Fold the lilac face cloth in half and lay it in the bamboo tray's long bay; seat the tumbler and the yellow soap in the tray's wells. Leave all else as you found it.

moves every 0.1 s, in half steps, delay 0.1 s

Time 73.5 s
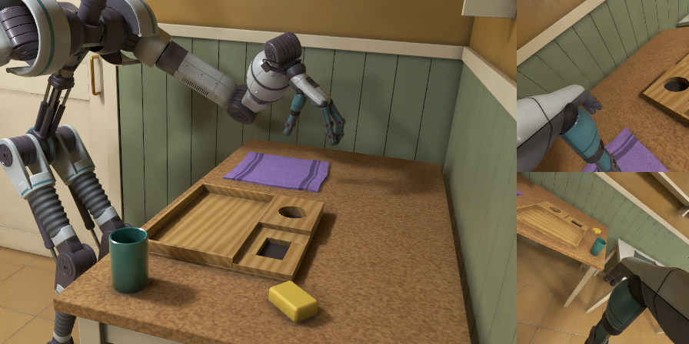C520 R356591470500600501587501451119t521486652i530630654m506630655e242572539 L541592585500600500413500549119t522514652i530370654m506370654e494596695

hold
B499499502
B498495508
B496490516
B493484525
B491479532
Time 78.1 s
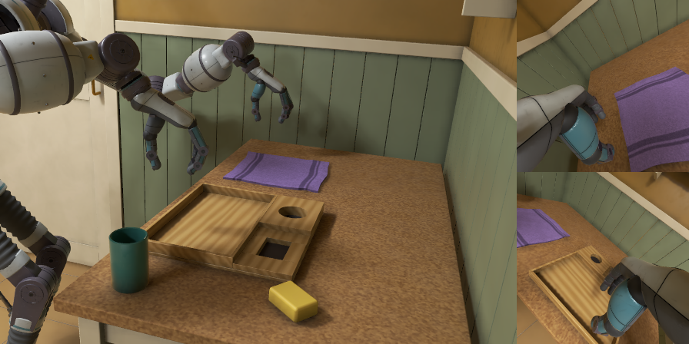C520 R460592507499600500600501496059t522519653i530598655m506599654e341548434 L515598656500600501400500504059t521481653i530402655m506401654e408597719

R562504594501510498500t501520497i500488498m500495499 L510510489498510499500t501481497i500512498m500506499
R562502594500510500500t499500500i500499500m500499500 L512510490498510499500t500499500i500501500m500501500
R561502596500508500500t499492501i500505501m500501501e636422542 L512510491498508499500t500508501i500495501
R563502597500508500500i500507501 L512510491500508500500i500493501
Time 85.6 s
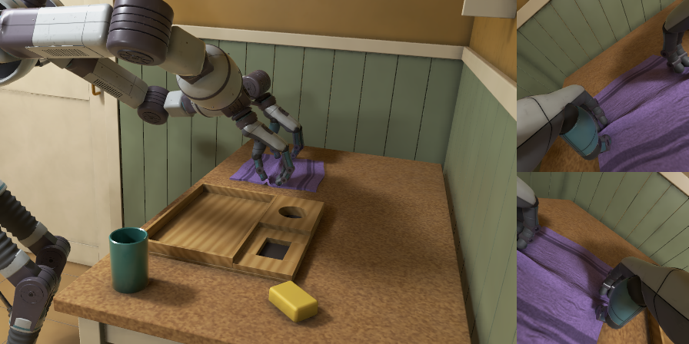C520 R516626585500600498597500474021t522544651i530584653m506589654e443522499 L528626642501600502403501526018t522462651i530420653m506427653e410604707

Lt500493499i500507499
Rt500502500i500495500m500496500 Lt500494499i500507499m500505500
Rt500502500m500496500 Lt500494499i500507499m500505500
Rt500502500i500495499 Lt500494498i499507498m500506499
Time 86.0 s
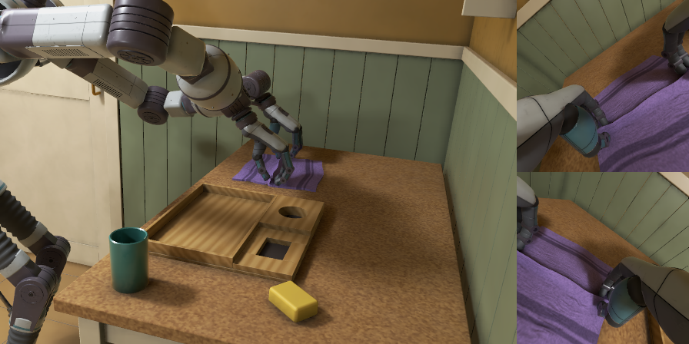C520 R516626585500600498597499474014t523550649i530581653m506587653e443522499 L528626642501600502403501526009t522457651i530424653m506432653e410604707

Rt500503500i500494499m500496500 Lt500493498i499507498
R497506501t500503500m500496500 Lt501492498i500507498m500506498
R497504503i500495499 L500504500
R499502504t500504499i500494499m500495499 L499502497
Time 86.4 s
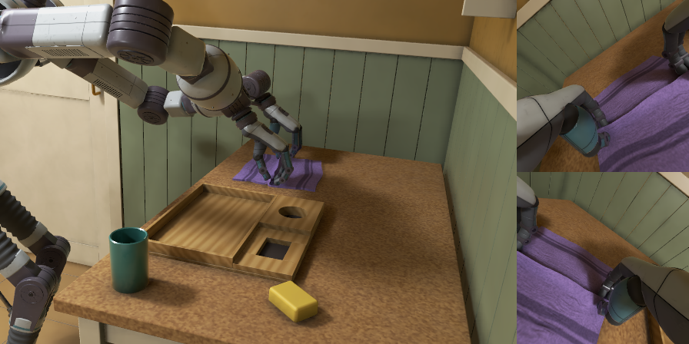C520 R516626585500600498597499474009t523552649i530579653m506584654e443522499 L528626641501600502403501526005t522456651i529428653m506434653e410604707

R498500506 L499500497t501491498i500507498m501506498
R500494506t500504499i500495499m500496499 L499494496
R500488506t500505499 L499490496m501507498
R501482503i500496499m500498500 L499482496t501490497i499507498
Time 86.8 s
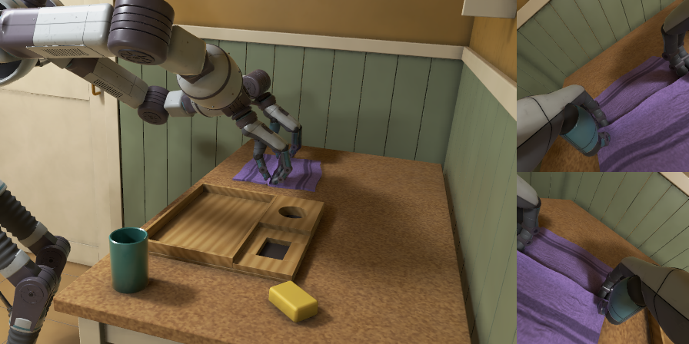C520 R516625586499600498597500474004t522553650i530575653m506579653e443521500 L528625641501600502403500526004t522456651i530430653m506435654e410604707

R502476501t500505499i500495499m500498500 L499476497
R500460500 L498460499t501489497m500507497
R500440500t500506498i500494498m500498500 L500440500i500506498m500508497
R500420500m500498500e486464486 L500418500e513482500
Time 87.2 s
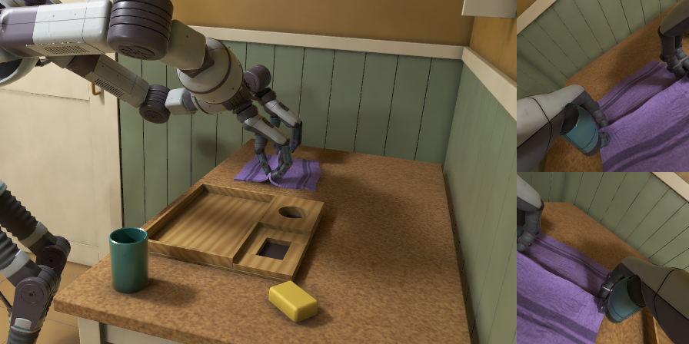C520 R516621586499600498597500474002t523553650i530575653m506577653e442518499 L528622640501600502403500526003t522457652i529431653m506435655e411602706

R500410500i500493498 L500408500t501488497i500507498e529460502
R499410497t500506498 L498410499
R502406501m500499500 L502402501m500508496
R499408497t500507498 L498410495t501487496i500507498
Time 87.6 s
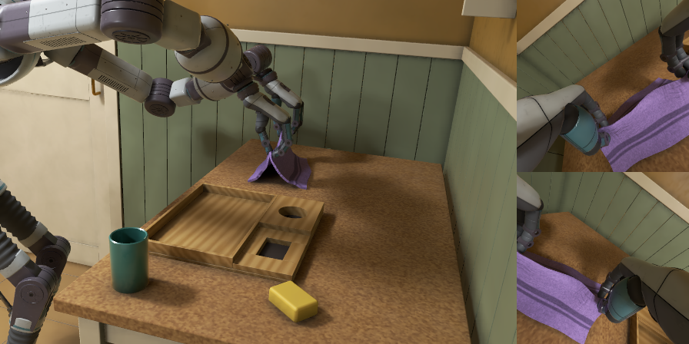C520 R516603586500600499597500474001t523554650i530575653m506575653e439510497 L528603641501600502403501526003t522457652i530431653m506436655e416595707

R493410489e478460484 L493410489i500508498m501509496
R482418472i499493498m500499500e468466465 L484418473
R468432448t500507498i499492498e456474446 L470430447t501486496
R454452426e443486427 L455454424
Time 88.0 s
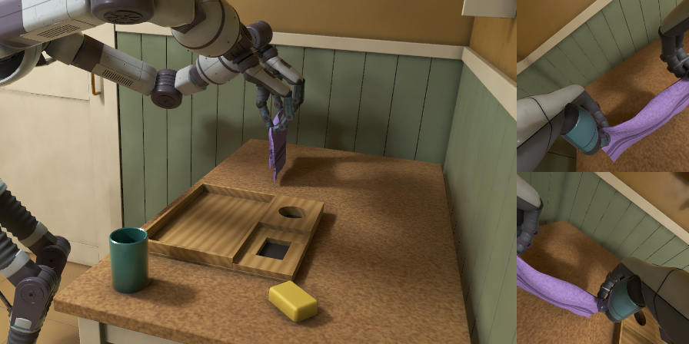C520 R515585584499600499596500474000t523554650i530575654m506575653e434502493 L527585639501600502403501526003t522457652i530432654m506436655e422587705

R445476410t501508497m500499499e434500412 L445474410501502503500i499508497
R439492404i500491497m500498499e429516409 L441492404t501485496
R439500404500502500500 L441500403499502502500
R439500404m500499500 L441502403
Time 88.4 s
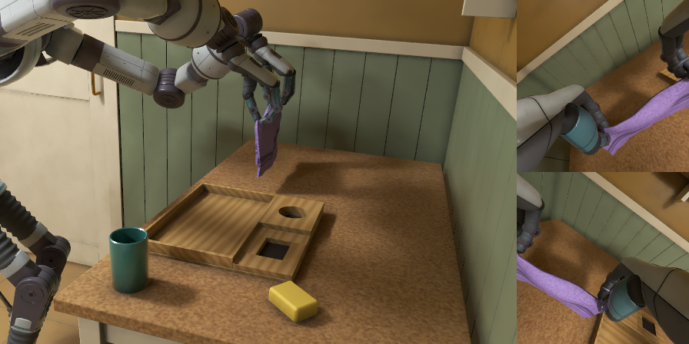C520 R504579567499600499596500474000t522554651i529575654m506573652e421501476 L516578622501600502404500527002t522457653i529432654m506436656e425586698

R438500406 L441500404e514496467
R437500403 L439498404t501485495e518476481
R439498404 L439498404500502500500e524452494
R439498404499502502500 L440498402e527438495
